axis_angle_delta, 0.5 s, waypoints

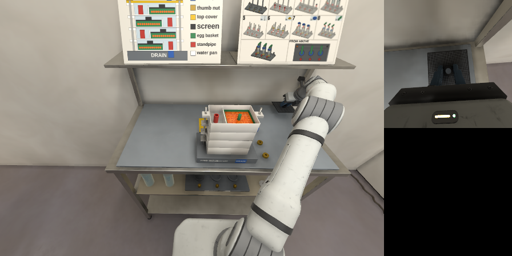R 762 -406 79, 55 1 -83, 1 -100 -1, 25. Base. Head 1 43. Camera 7 152 572, 73 2 -68, 2 -100 0

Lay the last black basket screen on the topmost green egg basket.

position: -10.4 12.6 10.2; rotation: 0.00 -1.00 -0.04 3.9; gripper: 0.0
base: 0.0 0.0 0.0
